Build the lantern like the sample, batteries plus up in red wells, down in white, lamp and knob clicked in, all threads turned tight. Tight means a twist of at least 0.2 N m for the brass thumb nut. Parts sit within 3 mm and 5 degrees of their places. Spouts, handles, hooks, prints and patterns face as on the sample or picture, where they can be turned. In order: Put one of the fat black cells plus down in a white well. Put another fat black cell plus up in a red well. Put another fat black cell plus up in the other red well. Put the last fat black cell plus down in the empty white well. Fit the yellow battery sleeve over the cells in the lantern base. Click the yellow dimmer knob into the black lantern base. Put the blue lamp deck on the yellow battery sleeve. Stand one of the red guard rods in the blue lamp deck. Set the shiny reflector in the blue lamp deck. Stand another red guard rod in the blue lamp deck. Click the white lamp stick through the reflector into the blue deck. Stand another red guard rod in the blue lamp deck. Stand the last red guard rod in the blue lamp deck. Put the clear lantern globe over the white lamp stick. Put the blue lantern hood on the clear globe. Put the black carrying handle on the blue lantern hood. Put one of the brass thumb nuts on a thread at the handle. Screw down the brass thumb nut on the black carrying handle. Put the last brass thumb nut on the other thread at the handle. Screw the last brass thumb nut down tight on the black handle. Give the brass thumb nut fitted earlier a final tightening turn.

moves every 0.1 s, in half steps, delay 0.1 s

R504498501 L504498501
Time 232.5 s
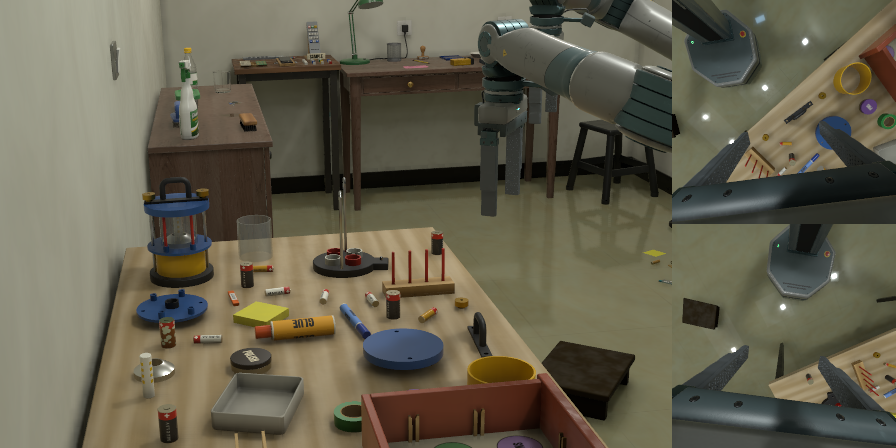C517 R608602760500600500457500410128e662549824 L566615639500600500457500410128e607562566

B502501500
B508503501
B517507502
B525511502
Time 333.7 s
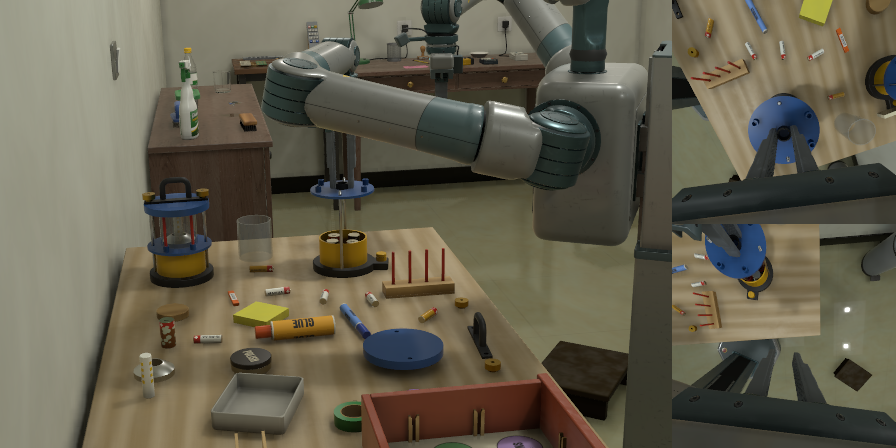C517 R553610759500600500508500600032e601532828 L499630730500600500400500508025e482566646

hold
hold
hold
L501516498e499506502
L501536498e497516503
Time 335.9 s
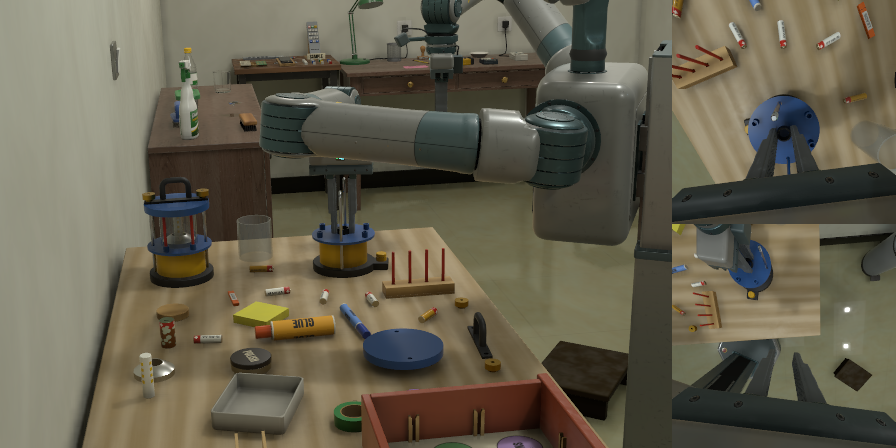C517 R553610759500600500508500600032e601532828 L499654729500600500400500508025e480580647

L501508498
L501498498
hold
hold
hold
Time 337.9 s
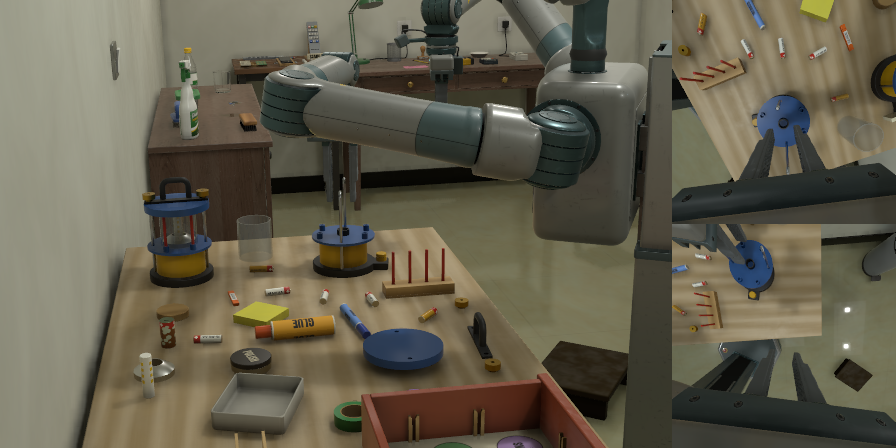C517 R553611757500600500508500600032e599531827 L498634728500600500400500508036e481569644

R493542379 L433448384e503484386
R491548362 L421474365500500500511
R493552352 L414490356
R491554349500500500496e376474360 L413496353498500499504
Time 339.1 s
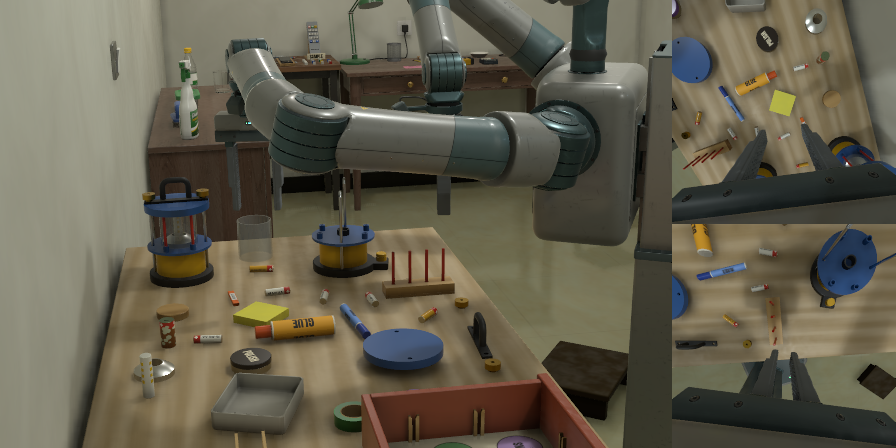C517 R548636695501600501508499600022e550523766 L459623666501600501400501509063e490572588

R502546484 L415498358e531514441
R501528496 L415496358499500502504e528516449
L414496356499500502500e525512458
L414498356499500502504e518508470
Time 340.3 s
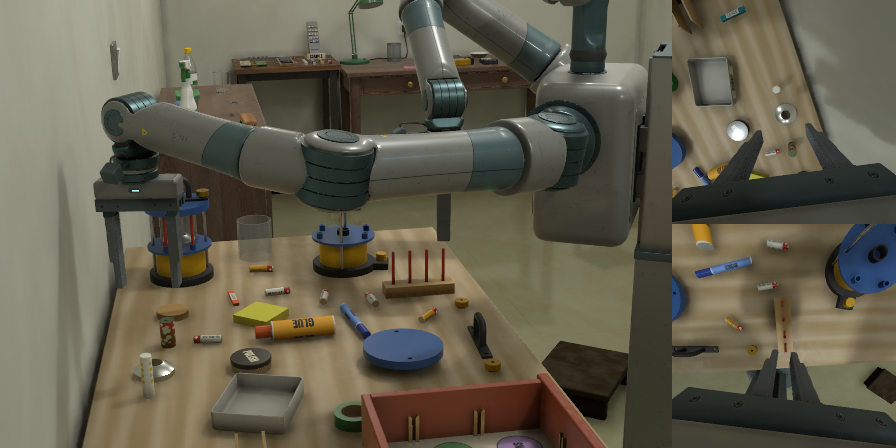C517 R547646691500600500508500600022e545528758 L422638606501600500400501508078e498582571

L503620499
L504590501
L502558501
L502532501
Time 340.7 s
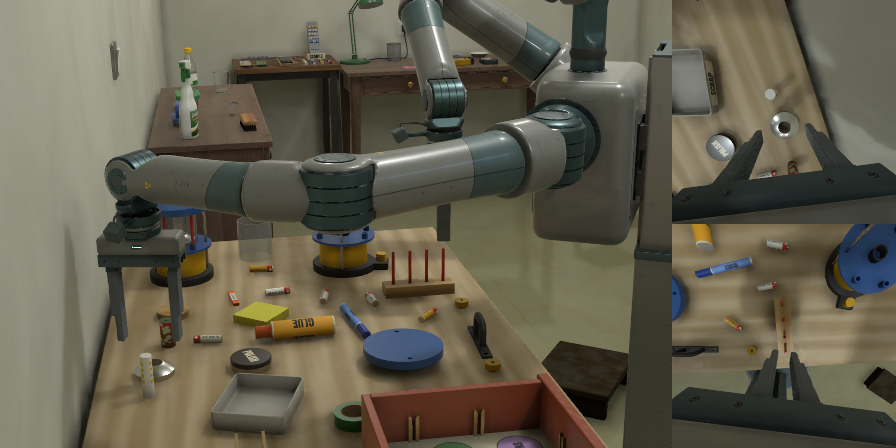C517 R547646691500600500508500600022e545527758 L421659605500600500400500508078e499589570

hold
L504504501
hold
hold
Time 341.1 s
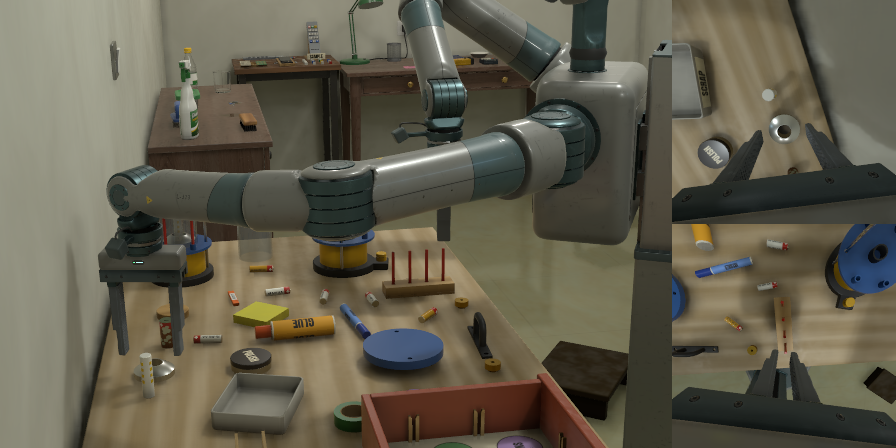C517 R548646691500600500508500600022e545527758 L421664605500600500400500508078e499591569

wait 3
R503498503 L502494505
L504494506
hold
hold
R504500501
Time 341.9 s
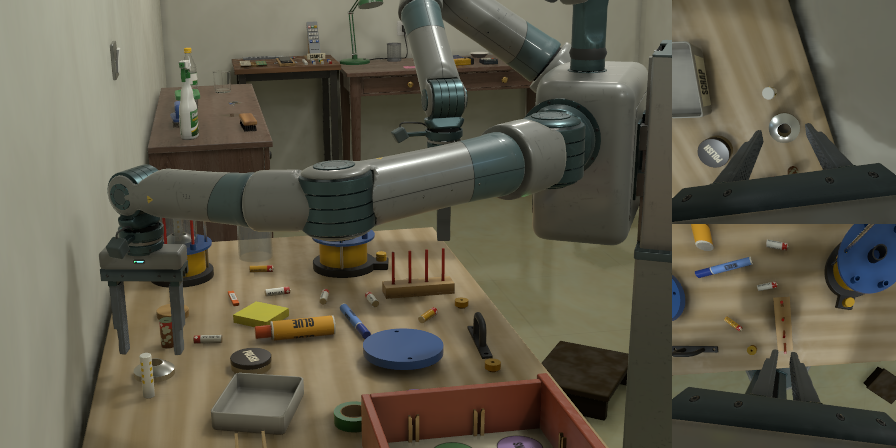C517 R548646691500600500508500600022e545527758 L421663605500600500400500508078e499591569

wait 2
R503512503
R502526505
R502542505
R502548505
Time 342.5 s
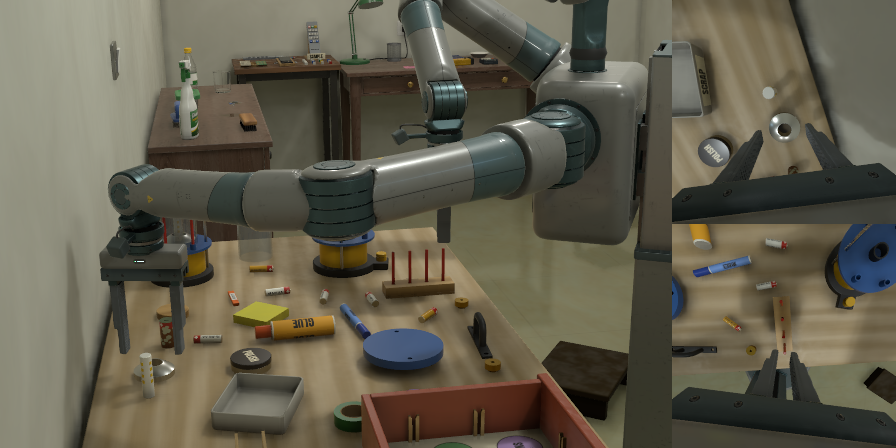C517 R548648691500600500508500600022e544528758 L421663605500600500400500508078e499591569

R503548503
R504540501
R504526501
hold
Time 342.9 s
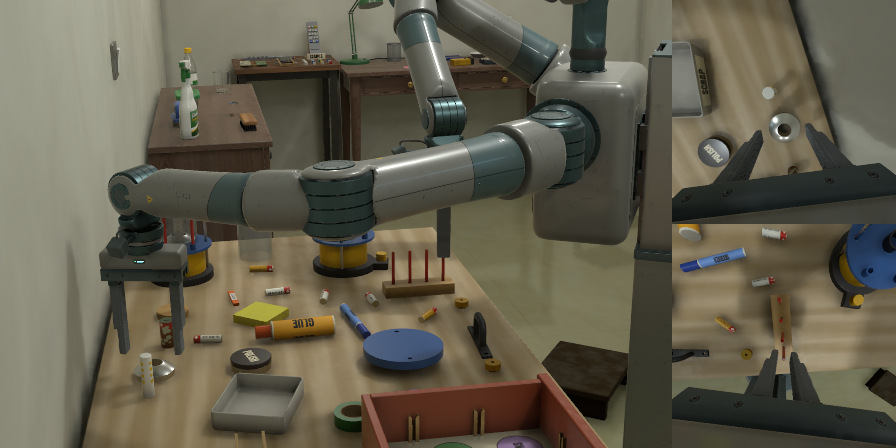C517 R548655692500600500508500600022e541532755 L421663605500600500400500508078e499591569

hold
R502500501500500500478
hold
hold
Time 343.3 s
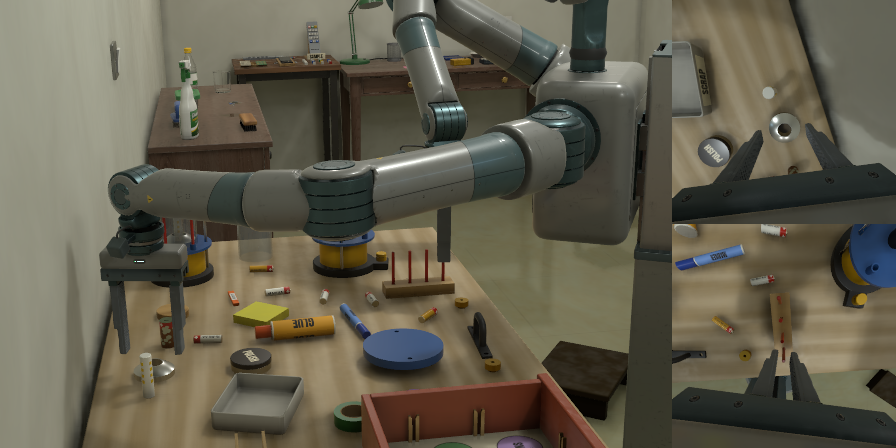C517 R548657692500600500508500600021e541533754 L421663605500600500400500508078e499591569

hold
hold
hold
R502488501
R502470501
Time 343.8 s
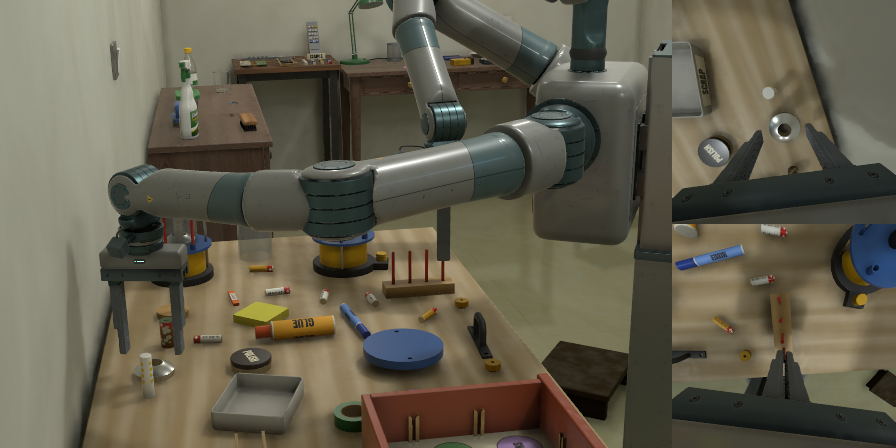C517 R548657692500600500508500600005e541533755 L421663605500600500400500508078e499591569

R501438503
R496410505
R480386518
R462380533
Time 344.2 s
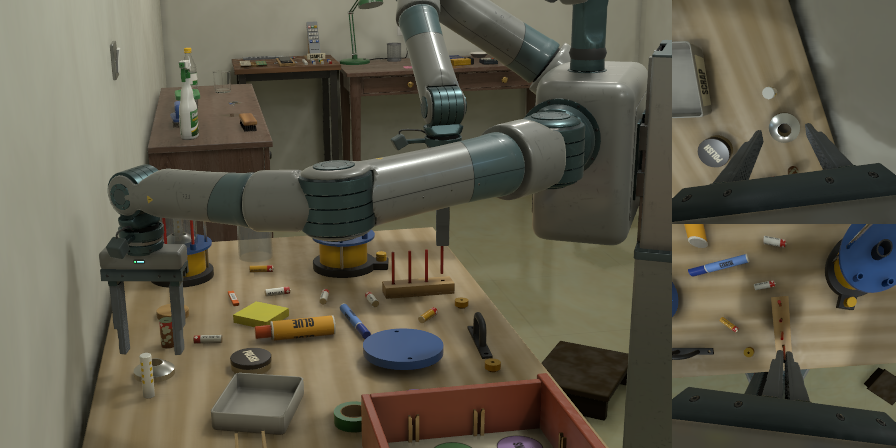C517 R547647692500600500508500600005e544529758 L421663605500600500400500508078e499591569

R432394553
R408418574
R385448589e519526597
R372472599e510538587
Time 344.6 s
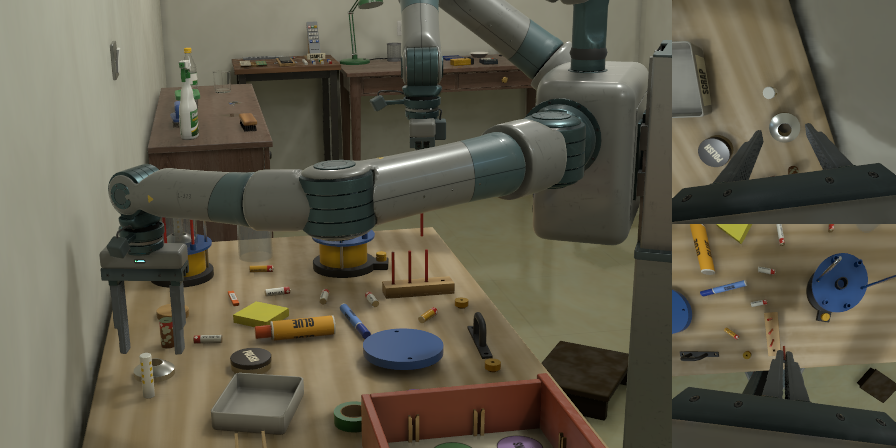C517 R536631700500600500508500600005e551525773 L421663605500600500400500508078e499591569

R366486603
R366490605
R365492607
R366494605
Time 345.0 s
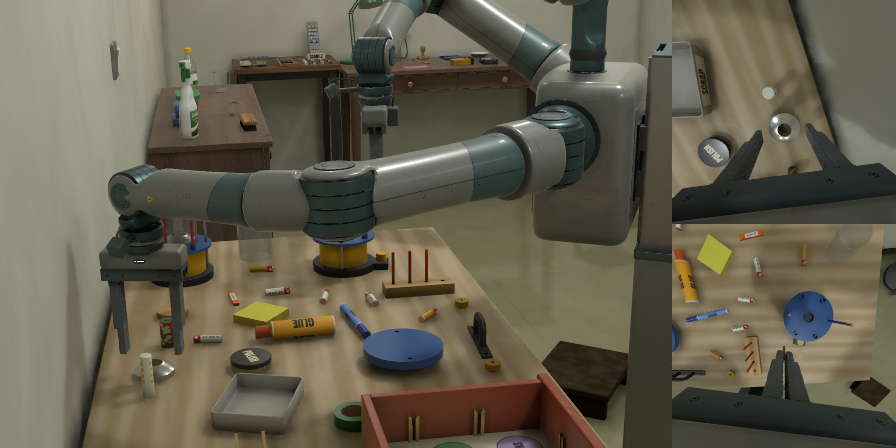C517 R514628717501600500508500600005e552532787 L421663605500600500400500508078e499591569

R372502599
R387512588
R412526567e480544507
R439536547e480536501
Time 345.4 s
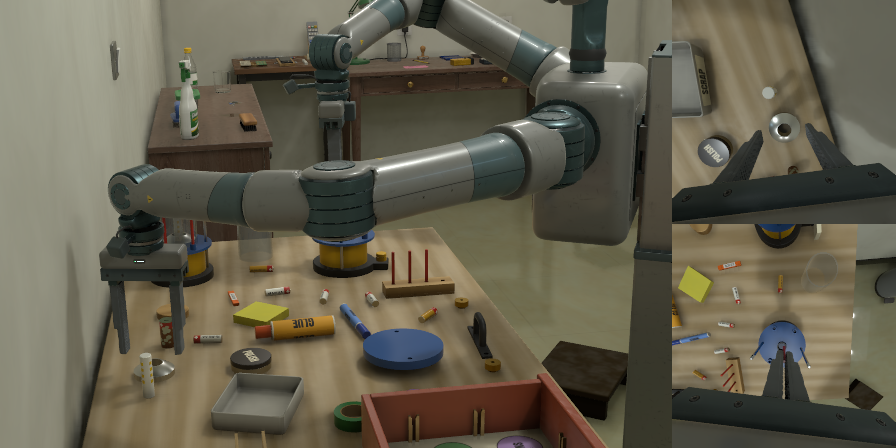C517 R494629732501600499508500600005e550541794 L421663605500600500400500508078e499591569

R466536528
R484528513
R496518505
hold
